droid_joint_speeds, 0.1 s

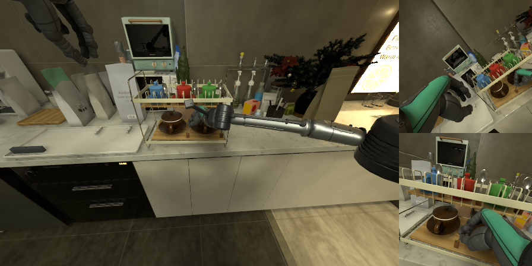R joints 96 31 -96 95 34 -43 103, 630 37 166, 30 51 -81, 95 -7 31, 0, tips 16 41 124, 25 51 126, 7 53 125, -10 43 56, -22 42 51. L joints 103 62 -44 122 71 -100 48, 441 229 444, 37 1 -93, -93 1 -37, 14, tips 15 -33 125, 24 -61 125, 6 -61 125, -10 -40 66, -21 -39 60. Torso joints 263. Base. Head 0 30. Camera 137 0 472, 81 0 -58, 0 -100 0

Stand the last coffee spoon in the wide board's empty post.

[-0.02, 0.01, 0.00, 0.02, -0.03, -0.01, 0.02, 1.00, 0.000, 0.000, 0.000, 0.000, 0.000, 0.000, 0.000, 0.000, 0.000, 0.000, 0.000, 0.000, 0.000, 0.000, 0.000, 0.00, 0.00, 0.00, 0.00, 0.00, 0.00, 0.00, 0.86, 0.000, 0.000, 0.000, 0.000, 0.000, 0.000, 0.000, 0.000, 0.000, 0.000, 0.000, 0.000, 0.000, 0.000, 0.000, 0.000, 0.000, 0.000, 0.00, 0.00, 0.00]
